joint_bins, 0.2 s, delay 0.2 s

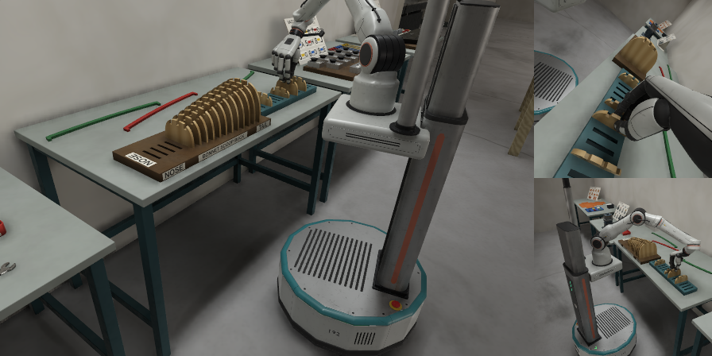R joints 52 51 70 -120 -102 74, 487 -392 899, 0 0 -100, 22 97 0, 4, tips 21 53 177, 34 78 178, 9 78 178, -14 57 92, -30 56 84. Torso joints 553. Base. Camera -13 1271 1381, 28 -81 -51, -93 -36 6

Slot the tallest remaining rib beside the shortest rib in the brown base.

128 125 127 130 124 131 0 128 127 128 128 128 128 128 128 128 128 128 126 128 128 126 128 128 128 128
